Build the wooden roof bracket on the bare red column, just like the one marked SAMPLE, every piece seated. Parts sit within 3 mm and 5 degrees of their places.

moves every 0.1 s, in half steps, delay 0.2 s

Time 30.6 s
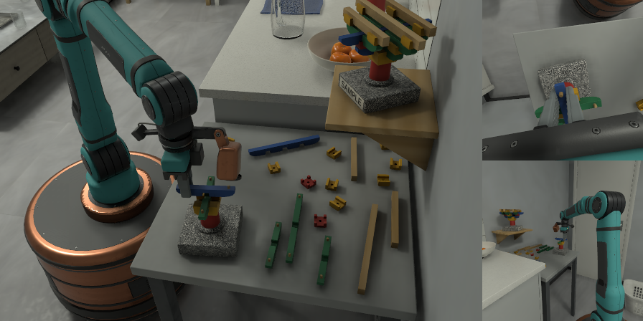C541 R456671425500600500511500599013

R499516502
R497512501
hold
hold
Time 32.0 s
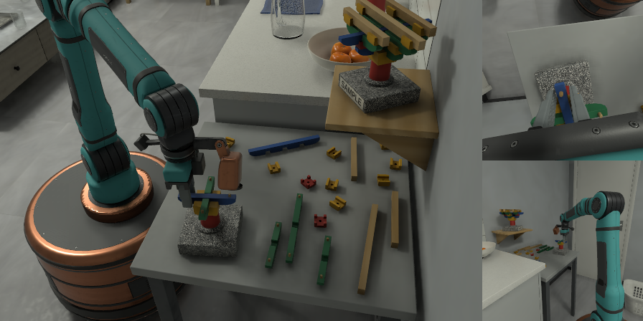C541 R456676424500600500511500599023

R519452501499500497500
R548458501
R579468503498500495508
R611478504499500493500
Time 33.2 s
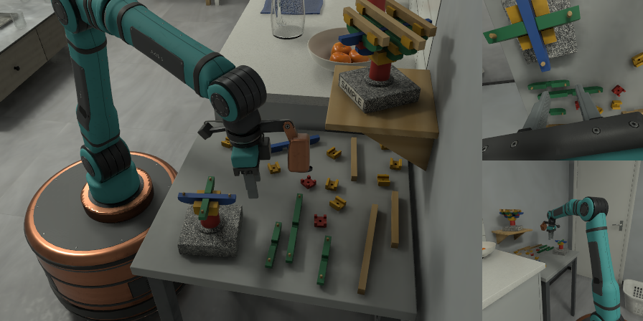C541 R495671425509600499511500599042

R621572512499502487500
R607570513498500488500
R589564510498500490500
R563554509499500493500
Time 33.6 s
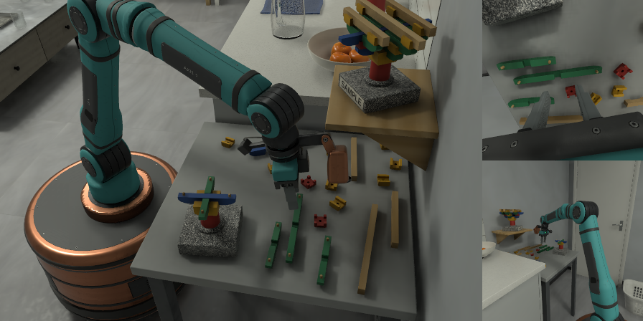C541 R516682427516599498512500599042

R537542505
R518526503
hold
R501502503
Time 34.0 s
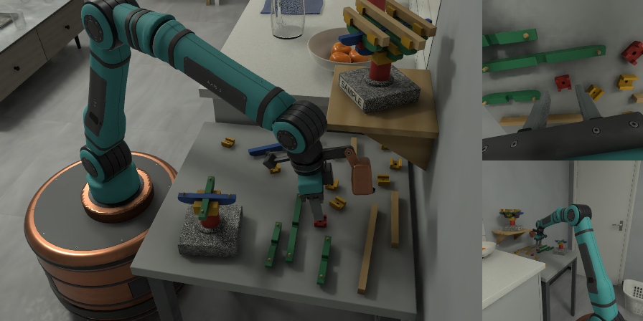C541 R528692428520598497512500599042

hold
hold
R497500501
R499512502
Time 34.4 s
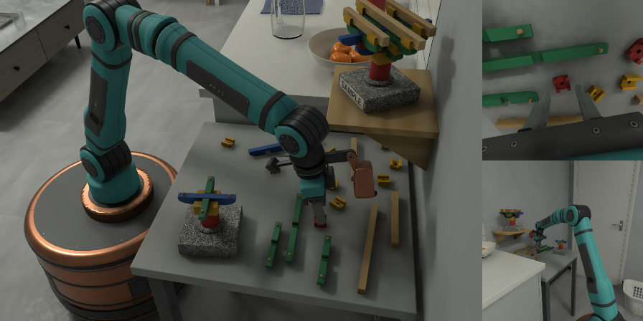C541 R529694428520598497512500599042

R499524502
R498534504
R498534504
R498526504
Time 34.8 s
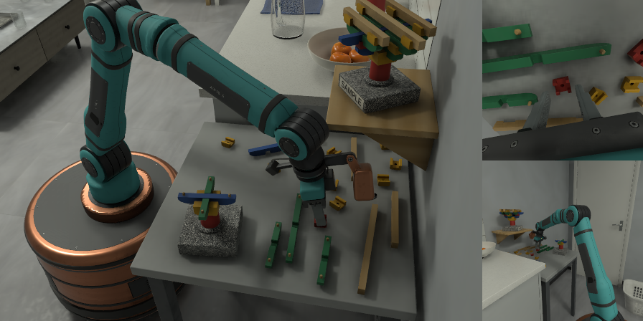C541 R529698428520598497512500599042

R499516502
hold
R497502501
hold
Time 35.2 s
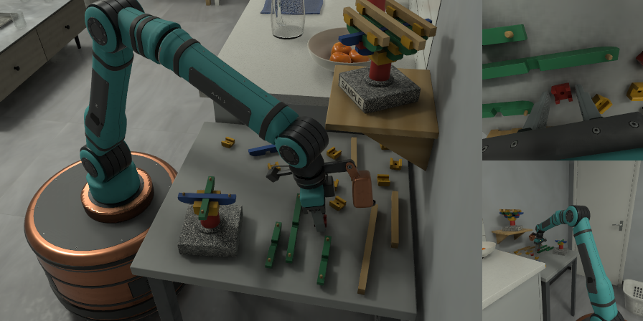C541 R529701428520598497512500599042

R497498501501500498460
R499496502501500498460
R499496502500500500461
hold
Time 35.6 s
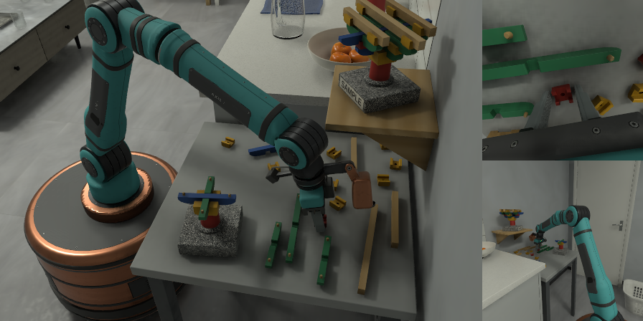C541 R529702428521598498512500599027

R499492502
R499480502
R497466503
R497452503
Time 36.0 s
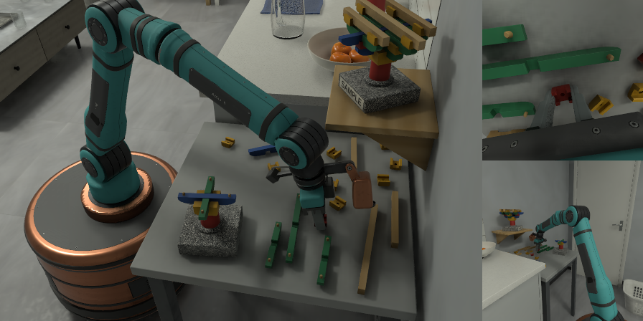C541 R529702428520598498512500599027

R497454501
R499468502
hold
hold
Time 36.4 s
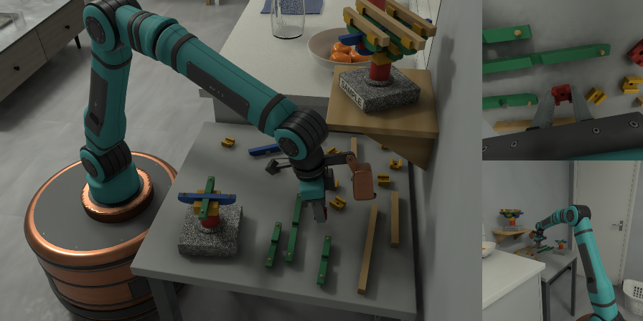C541 R529695428520598497512500599027

hold
R491482501
R478468500
R454448496
R431436493
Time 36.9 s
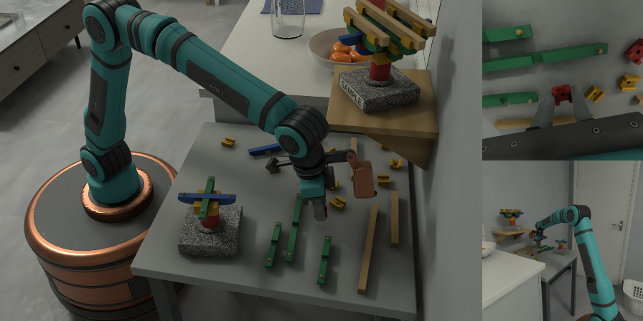C541 R529694428520598498512500599027

R409430490
R394428488
R388426487
R386424487
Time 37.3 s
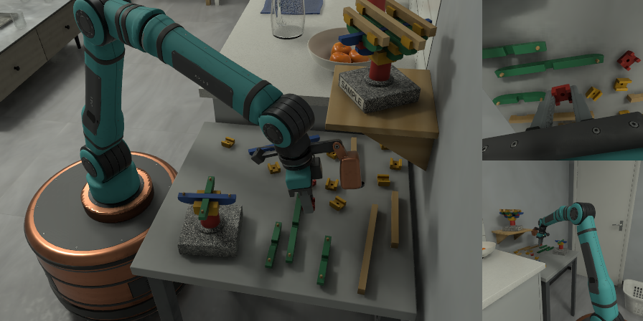C541 R520686427521598498512500599027

R386426487500498500500
R386428487
R391432486
R398440489
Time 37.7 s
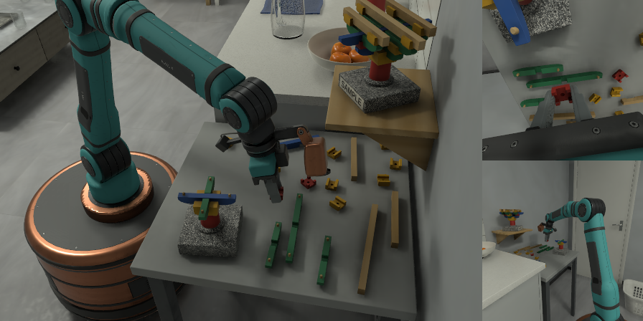C541 R500673424521598498512500599027

R413456491
R429472494
R452492495
R472508499
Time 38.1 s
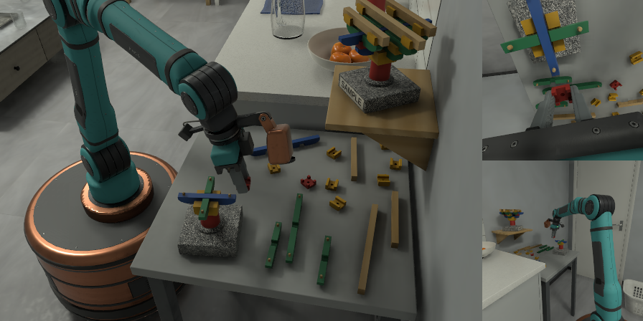C541 R485664423521598498511500599027

hold
R495508502
hold
hold
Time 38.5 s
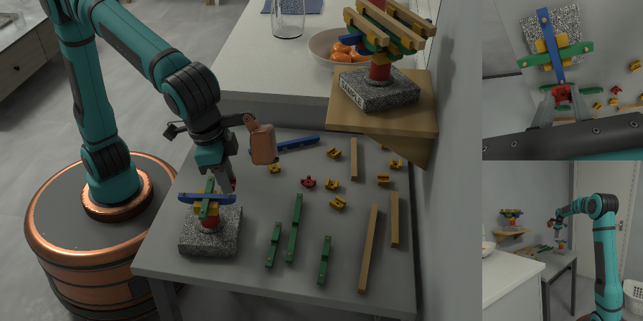C541 R479665422521598498511500599027

hold
hold
R499508502
R500518504
R500524504
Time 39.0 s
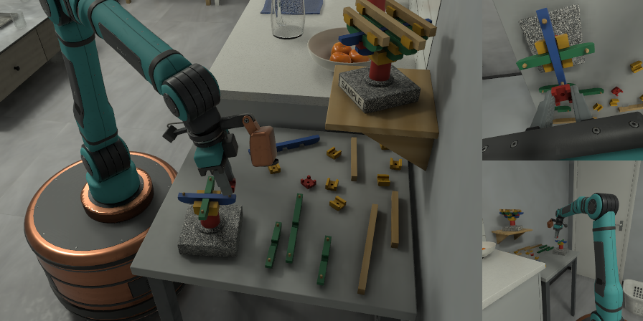C541 R479665422521598498511500599027

R500520504
R499514502
R499510502
R497506501
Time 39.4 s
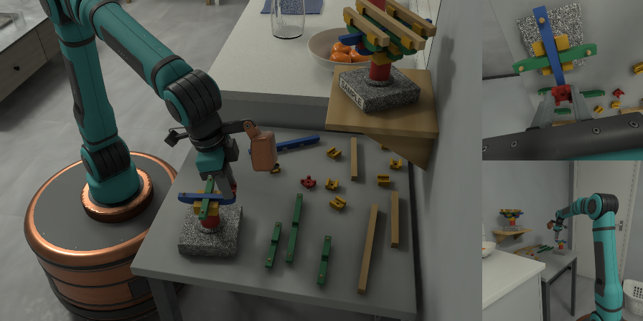C541 R479669422521598498511500599027

R497504501
hold
hold
hold
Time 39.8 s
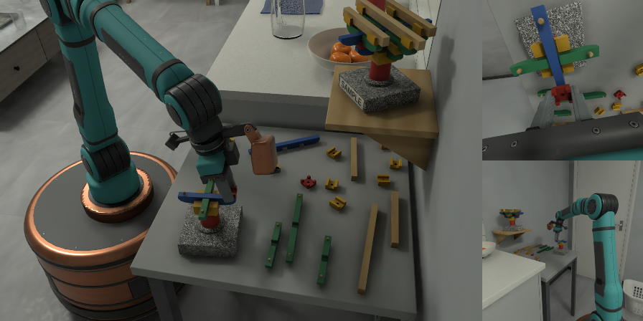C541 R479670422521598498511500599027

hold
R499496502498500499510
hold
hold
R498498504500500500500
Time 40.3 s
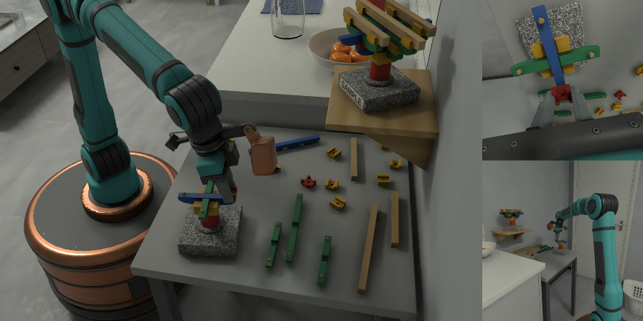C541 R479671422521598498511500599035

R498488504
R497472501
R504458506501500498500
R513454514501502492500
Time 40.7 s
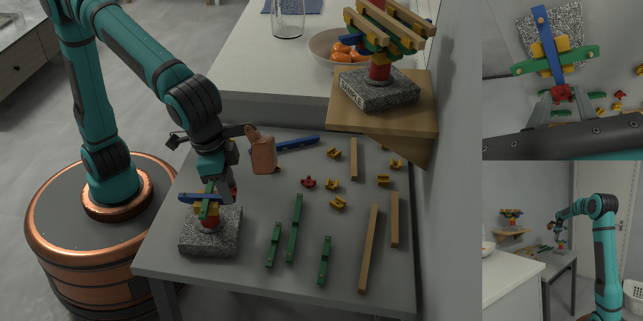C541 R479670422521598497511500599037

R535462536503502484500
R559478560503504473500
R580500582504506465505
R592522595505508458500
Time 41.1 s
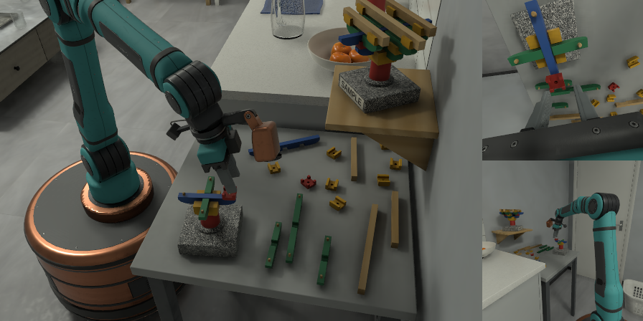C541 R483664425526597498512499599037

R596540601504510454500
R597552604504510454500
R596556601502512453505
R596560601502512453500
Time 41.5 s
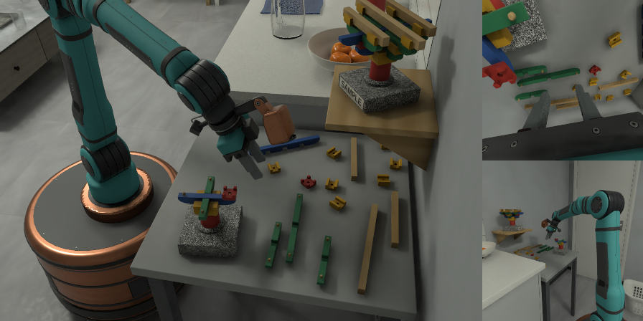C541 R498668439546589498515494599042

R594562601502512455500
R593562598502512455500
R591560593502514460500
R586558584500514463500
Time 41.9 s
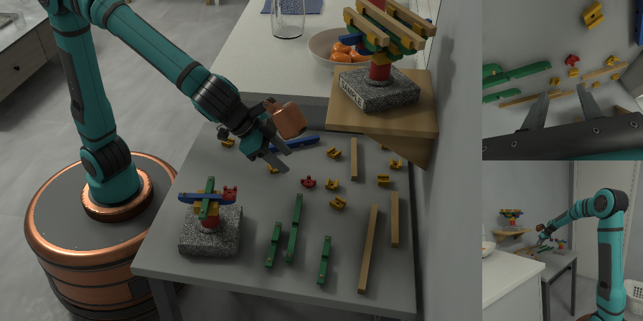C541 R514678455567574496519488597047

R580554573498512469500
R575548560496512474500
R572538546496510479500
R571530532494510484500
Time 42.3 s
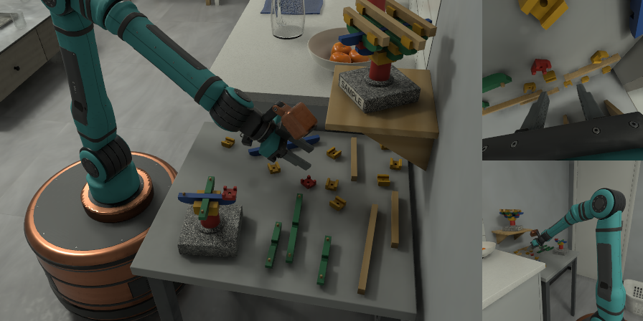C541 R529687468580560490523484596047

R576524515491508490500
R587520495487506495500
R590520482485504500500
R583516474484502506500
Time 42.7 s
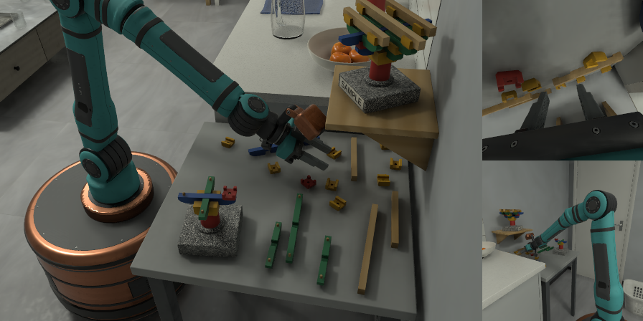C541 R543693472584552483528487595047

R565510475486502507500
R545504480488502508500
R530502486
R519500491494502504500
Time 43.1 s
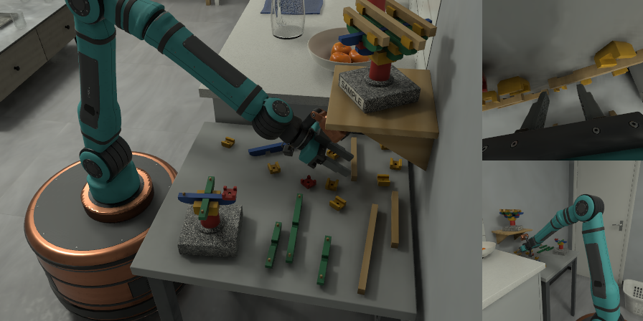C541 R555696468581554478529495596047

R514498493496500505500
R511498494496500505500
R510500496496500505500
R508500497
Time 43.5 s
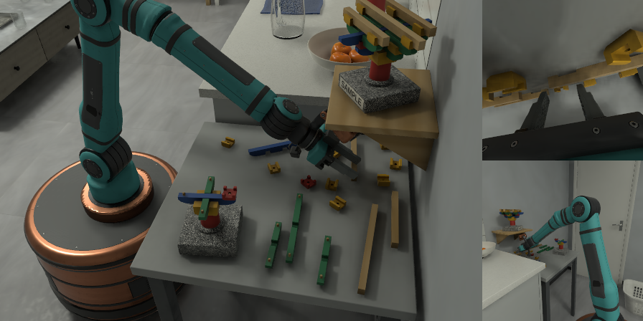C541 R557696466580555476530499596047

R508500497497500503500
R506498496497500503500
R506498496497500503500
R505498498497502503500
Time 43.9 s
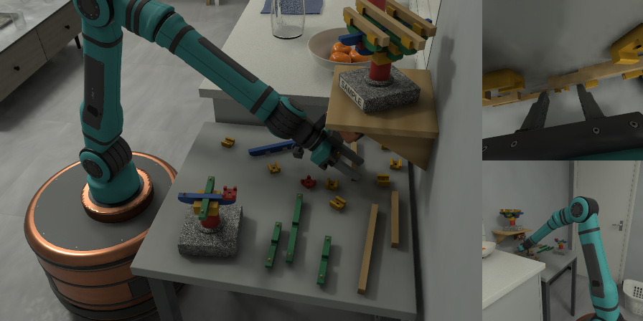C541 R559697465579556475530501596047

R503500499497502503500
R503500499497500503500
R503500499497500503500
R503500499497500503500
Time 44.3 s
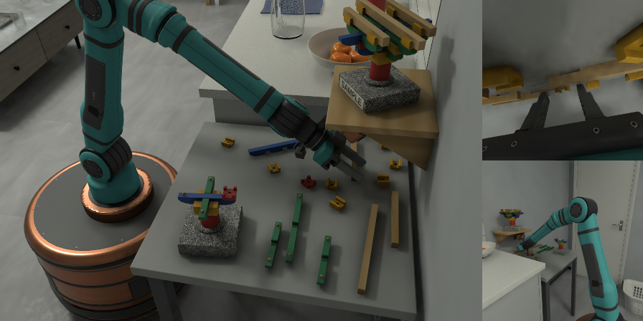C541 R560697465577557473530503595047

R503500499497500503500
R503500499497500503500
R503498499497500503500
R503498499497502503500
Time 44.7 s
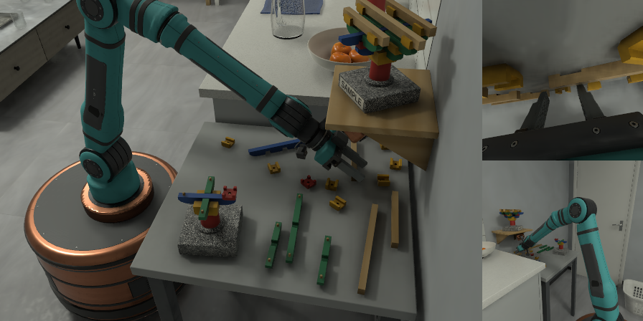C541 R561697464577558473530505595047

R503498499497502503500
hold
R503500499497500503500
R500500500497500503500
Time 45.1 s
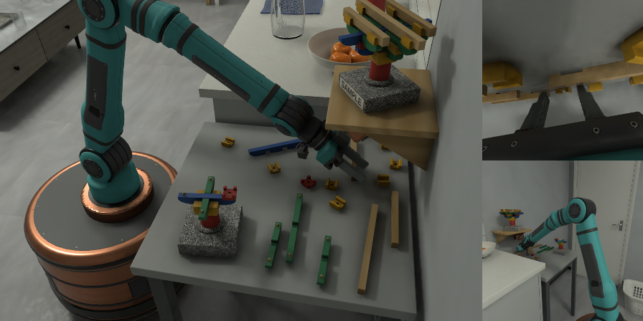C541 R562697464575559471531508595047

R500500500497500503500
R500498500497500503500
R502498501497500503500
R503498499497500503500
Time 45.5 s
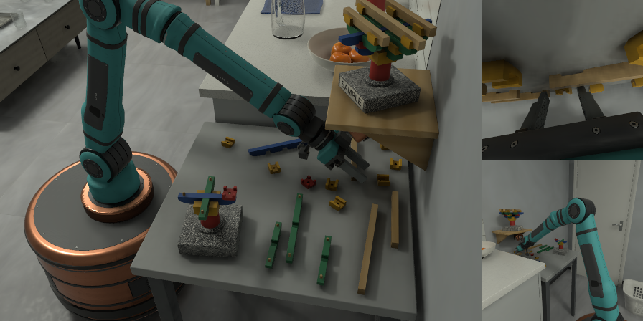C541 R562698464574560470530510595047

R502500501496502505500
R500500500496502505500
R500498500496502505500
R501498498496502505500
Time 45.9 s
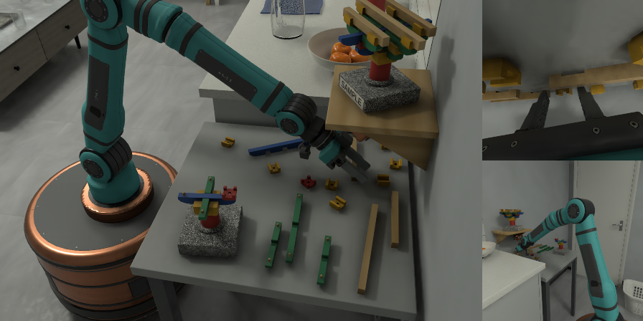C541 R563698463573561469531512594047

R503498497
R505500498497500503500
R505500498497500503500
R503500499
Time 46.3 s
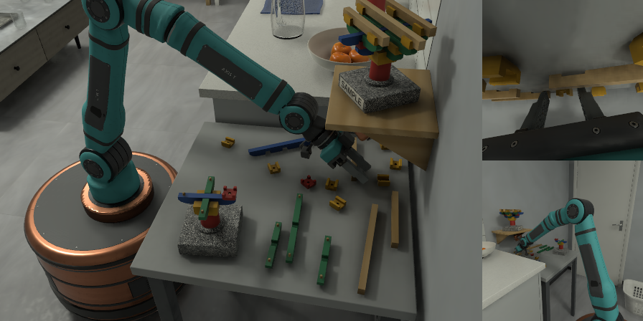C541 R563698463571562467531515594047

hold
hold
hold
R512498497
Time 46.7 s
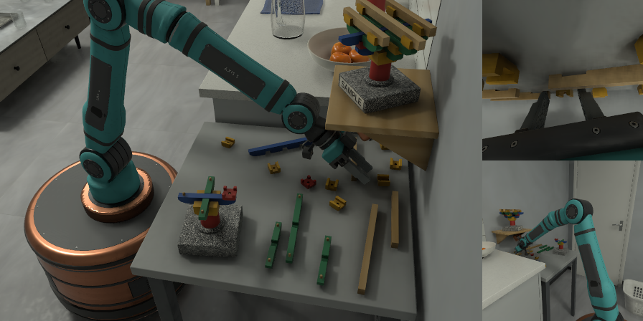C541 R564699463570562466531516594047

R525498493
R537498490
R541498489
R539496490
R532498492
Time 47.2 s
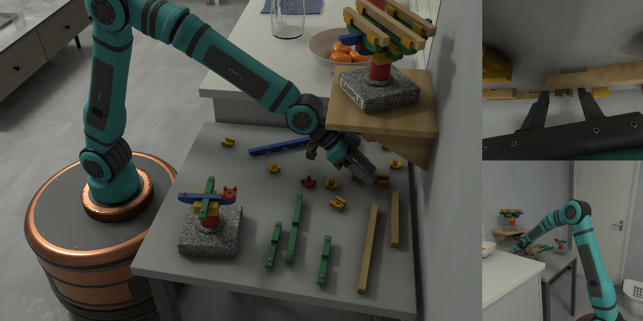C541 R567699462570563466531516594047

R522498494
R515496495
hold
hold
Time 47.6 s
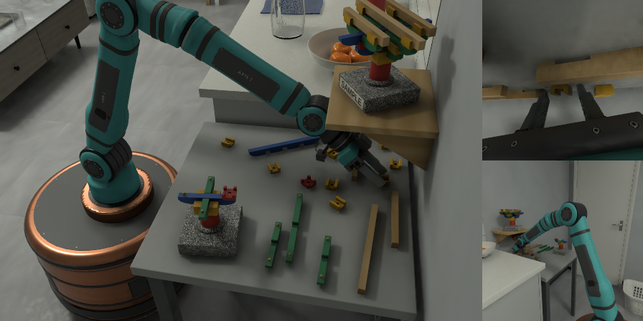C541 R573699460570563466531516594047

hold
R497498501500500500460
R497498501500500500460
R497498501500500500460
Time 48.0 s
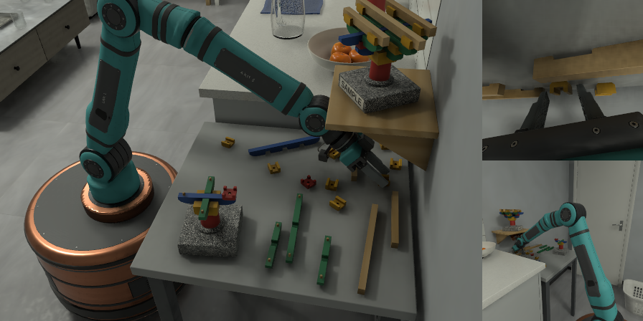C541 R574699460570563466531516594047

R499498502
hold
R497496503
R491494505
R478490510
R467488516
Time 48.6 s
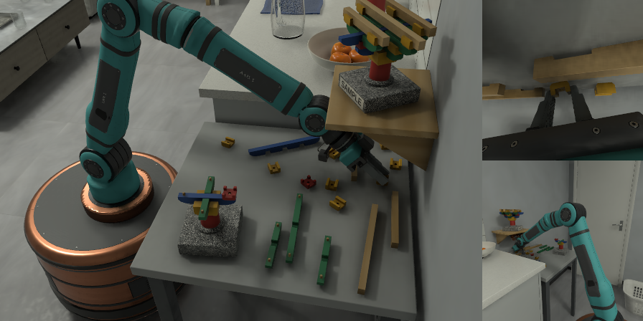C541 R574699460570563466531516594027

R470488514
hold
R494498504
hold
